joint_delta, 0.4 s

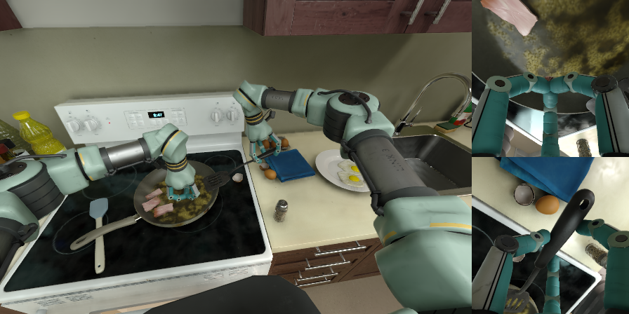R joints 97 26 -104 65 -132 119 -3, 610 -277 205, -6 -31 -95, -100 -1 6, 44, tips 0 -8 145, 33 24 147, -32 24 148. L joints 85 15 -94 83 -126 102 25, 538 36 132, 1 0 -100, 98 -20 1, 0, tips 0 7 133, 5 -4 133, -6 -3 133. Torso joints 463. Base. Head -15 40. Camera 111 -24 649, 73 -20 -65, -27 -96 0

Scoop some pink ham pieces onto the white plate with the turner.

R456418524475486481543485t500523486i499483498m502482498 L494452506371505500516500t500494496i492506493m508505493 T501 B500500500 E500500
